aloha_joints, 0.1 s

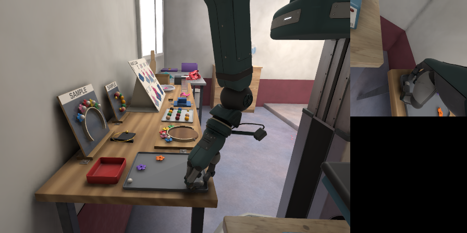R joints -42 80 116 -52 -10, 339 261 5, 5 -9 -99, 65 76 -4, 8, tips 18 31 106, 18 63 108, 6 44 74. Torso joints 864. Base. Camera 340 659 327, 15 -93 -34, -99 -17 1
[-0.728, 1.399, 2.028, -0.900, -0.176, 0.08, 0.018, 0.031, 0.106, 0.018, 0.063, 0.108, 0.006, 0.044, 0.074, 0.864, 0.000, 0.000, 0.000]

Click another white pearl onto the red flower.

[-0.729, 1.400, 2.027, -0.900, -0.175, 0.00, 0.018, 0.036, 0.106, 0.018, 0.059, 0.108, 0.006, 0.044, 0.074, 0.864, 0.000, 0.000, 0.000]
